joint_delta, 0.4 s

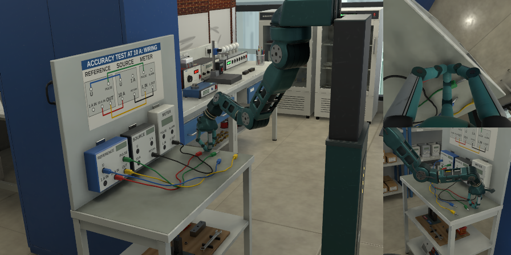R joints 39 31 69 30 -73 130, 518 -285 818, 1 0 -100, -99 -15 -1, 0, tips 0 -8 150, 6 4 150, -6 4 150. Torso joints 676. Base. Camera -275 1485 1535, 42 -86 -30, -90 -43 -5

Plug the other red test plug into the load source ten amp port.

R483488555467489573539t500481502i518510502m482510502 B500500500
